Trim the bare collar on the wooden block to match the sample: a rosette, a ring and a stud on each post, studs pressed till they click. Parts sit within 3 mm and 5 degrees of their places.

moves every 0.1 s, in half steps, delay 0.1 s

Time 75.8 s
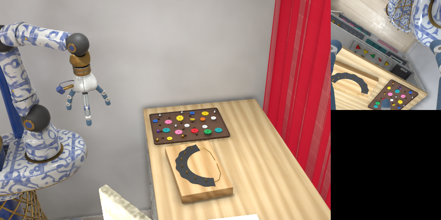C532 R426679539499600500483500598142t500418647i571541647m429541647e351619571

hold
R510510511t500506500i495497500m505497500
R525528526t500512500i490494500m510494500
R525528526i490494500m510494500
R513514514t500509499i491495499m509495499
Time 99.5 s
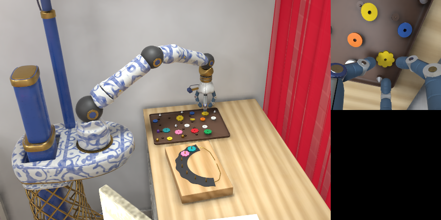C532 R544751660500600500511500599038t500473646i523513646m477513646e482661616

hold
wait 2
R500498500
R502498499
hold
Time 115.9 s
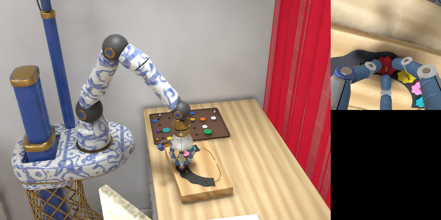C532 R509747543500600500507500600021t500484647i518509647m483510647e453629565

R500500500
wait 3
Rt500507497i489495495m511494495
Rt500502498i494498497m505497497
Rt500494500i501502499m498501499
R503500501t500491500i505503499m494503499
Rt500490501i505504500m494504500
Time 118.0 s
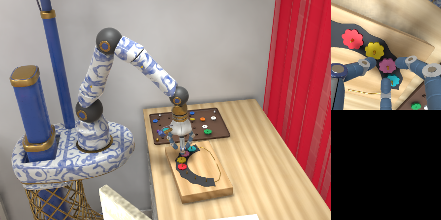C532 R509741567502600505491495600037t500474647i523513646m477513647e447625573

R501506607507480497500
R499506606509480496500
R499506606509480496500
R499508606510480498500
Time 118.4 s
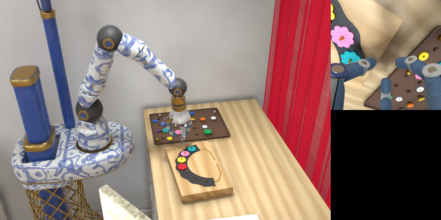C532 R510742587504599510478491597037t500474647i523513646m477513647e447625576

R500510608510480498500
R499510606507480497500
R501510606507480497500
R501512607509480496500
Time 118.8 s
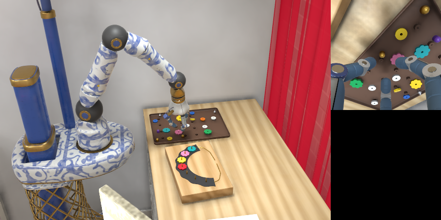C532 R510745614504599516461487591037t500474647i523513646m477513647e453627582

R501514606509480496500
R499516602509480496500
R499516593507482497500
R501514579507486497500
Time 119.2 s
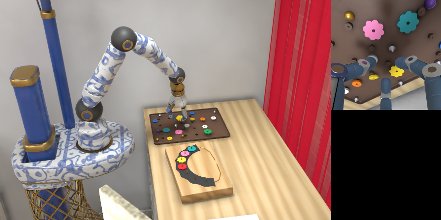C532 R511748637503598522448483584037t500474647i523513646m477513647e460631589

R500512562505488497500
R500508542505492497500
R500504520
hold
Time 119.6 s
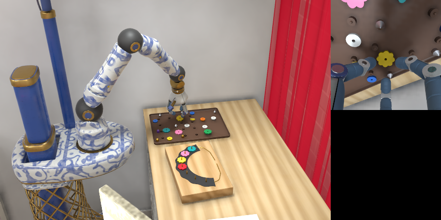C532 R511750646503597525442481580037t500474647i523513646m477513647e464634592

hold
hold
R502516504t500501500i499500500m502499500
R503530507499500503500t500505498i495497498m506497498
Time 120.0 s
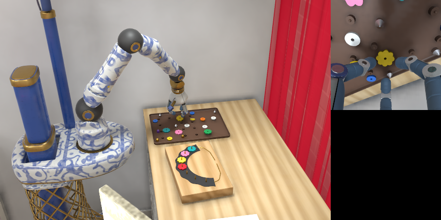C532 R511750646504597525443481580037t500474647i523513646m477513647e464634592

R504530509t500502500i499499500m501499500
R501524506t500503499i497498499m503498499
R500516504t500499501i501501501m498501501
R501510502
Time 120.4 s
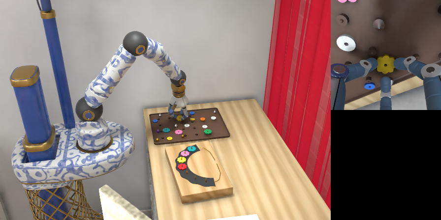C532 R511757648502597525443481580030t500477646i520511646m480511646e468638594

hold
hold
hold
Rt500505500i496498500m505497500
hold
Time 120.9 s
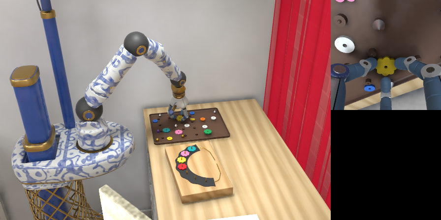C532 R511758648502597525443481580031t500477647i520512646m479512647e469638594

Rt500505500i496498500
Rt500505500i496498500m505497500
Rt500505500i496497500m505497500
Rt500505500i500499500m501500500
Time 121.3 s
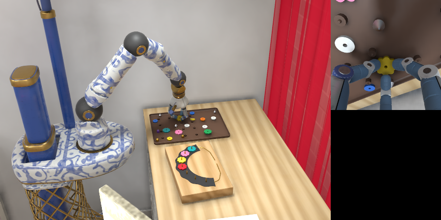C532 R511757648502597525443481580022t500483647i517510647m483509647e469638594

Rt500501499i498499499m503498498
Rt500505497i494496497m507496496
Rt500507496i489494495m512493494
Rt500508496
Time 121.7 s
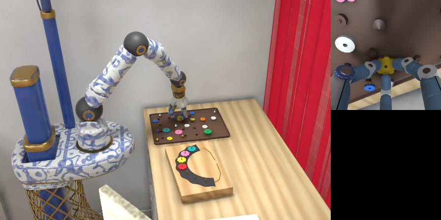C532 R511757648502597525443481580021t500483647i518510647m484509647e469638594

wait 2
R499492498
R499484494
R499474489
R500468480
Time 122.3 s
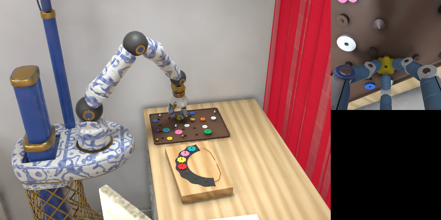C532 R511755647503597525443481580021t500483646i517510647m484509647e467636593

R501464460497500499500
R503462439496500500500
R503460421494500501500
R502460409492502502500
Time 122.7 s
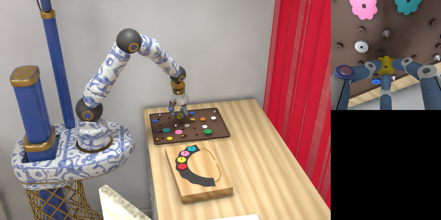C532 R511748639503597524443482580021t500484646i517510647m484509647e462632588

R504464403492502502500
R505468401492502502500
R504472399493502503500
R503476397493500503500
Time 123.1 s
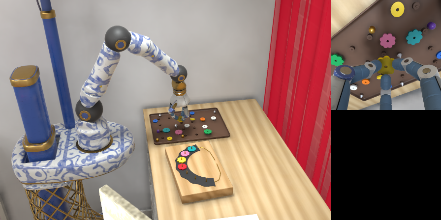C532 R512739616503598518444486582021t500484646i517510647m484509647e450626579

R505480396492500502500
R505482396492502502500
R504486395492502502500
R504488395492502502500
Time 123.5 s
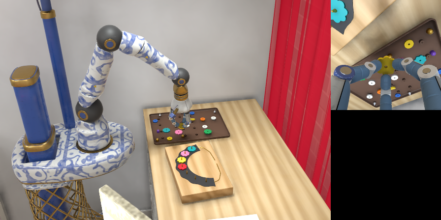C532 R512735596502599514445489583021t500484646i517510647m484509647e446624576

R507490395491502500500
R505492396491502500500
R504494395492502502500
R504494395492502502500
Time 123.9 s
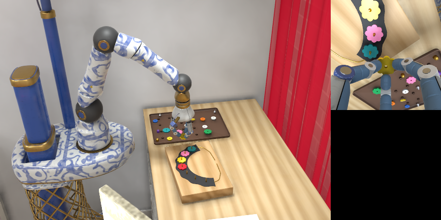C532 R512733570501600508446494584021t500484646i517510647m484509647e445625570

R504496395492502502500
R503498397492502502500
R505500405494502501500
R503500417493500499500
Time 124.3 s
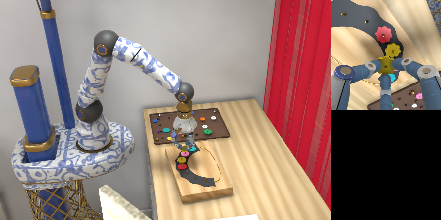C532 R513732549500600504448497585021t500484646i517510647m484509647e446626565

R503498435493500499500
R501498451
R501500473
R500500491
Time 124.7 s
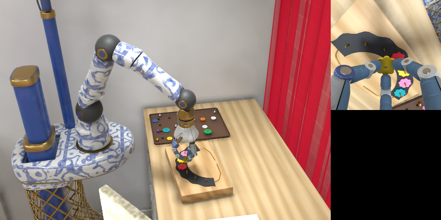C532 R513732533500600501448499585021t500484646i517510647m484509647e448628560

hold
hold
hold
hold
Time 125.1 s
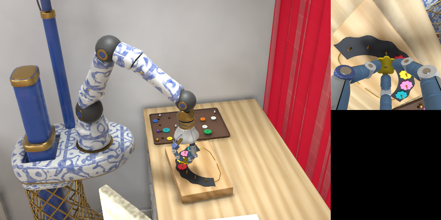C532 R513732533500600500448500585021t500484646i517510647m484509647e448628560

hold
R498500501
hold
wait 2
R501522502500502500500
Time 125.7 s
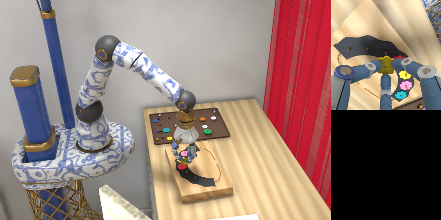C532 R513732533500600500448500585021t500484646i517510647m484509647e448628560

R501544502e522510496
R502548499
R500540500
R500530500
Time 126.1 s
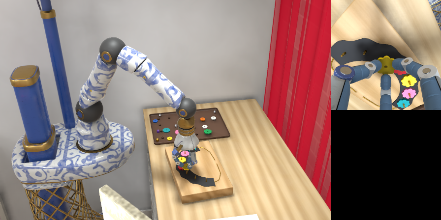C532 R513740533500600500449500586021t500484646i517510647m484509647e451630559

R500520500
R500518500
R500518500
R500516500
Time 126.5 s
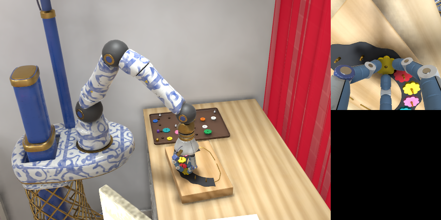C532 R513746533500600500448500586021t500484646i517510647m484509647e454632557

R500512500
R500506500
hold
hold
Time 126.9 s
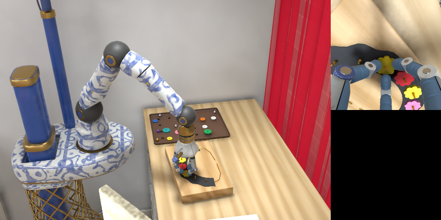C532 R513748533500600500448500586021t500483646i517510647m484509647e455633557

Rt500506497i490494495m511494495
Rt500500499i496498497m504498497
Rt500493500i503502499m496502499
Rt500490500i505503499m493504499
Ri506504500m492505500
Rm495503500
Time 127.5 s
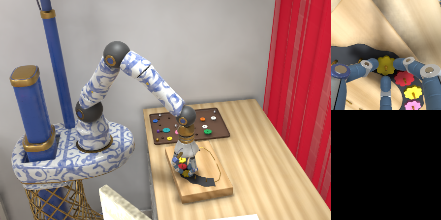C532 R513748533500600500448500586034t500475646i521512646m479512646e455633557

Ri502501500
hold
R500492500
R500478500
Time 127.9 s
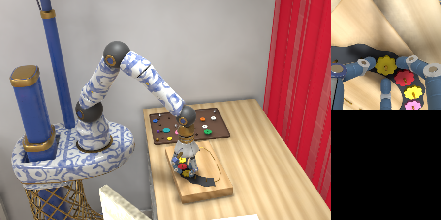C532 R513747533500600500448500586038t500473646i523513646m477513646e455632557

R499470512500498500500
R497468532500496500500
R496478557500492500500
R494490582500488500500
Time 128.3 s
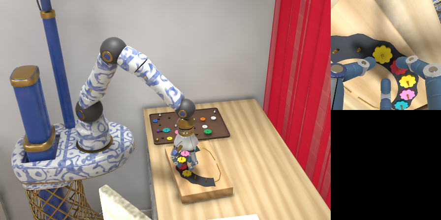C532 R513741540501600500446500584038t500473646i523513646m477513646e451629561

R493498598501484502500
R493502603501484502500
R493506603500484500500
R493508603500484500500
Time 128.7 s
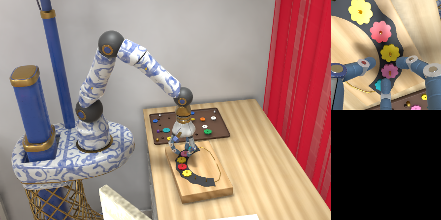C532 R512741562500600499436501577038t500473646i523513646m477513646e449626569

R493510603503484501500
R493512603503484501500
R492512601500484500500m501500500
R492512601500484500500
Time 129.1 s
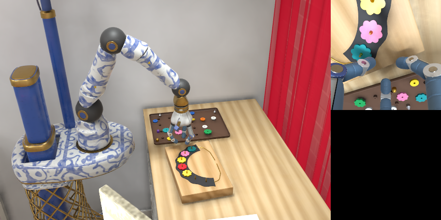C532 R510744585500600499427501568038t500473646i523513646m477513646e451626576

R493516603503484501500
R494518602503484501500
R494518596502486499500
R493518585502486499500
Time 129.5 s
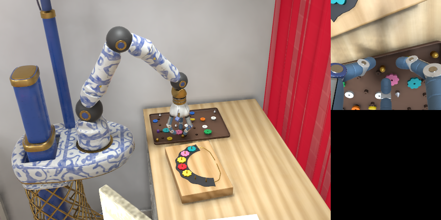C532 R509748607500600500419500559037t500473646i523513646m477513646e456628583

R493516571500488500500
R497514554500490500500
R497512537
hold
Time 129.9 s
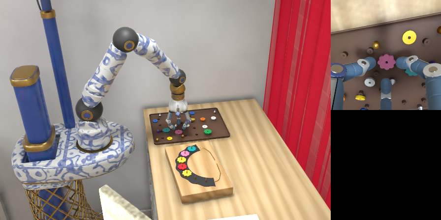C532 R509751619500600499416500554037t500473646i523513646m477513646e460630587

R499500503
hold
hold
R500514500
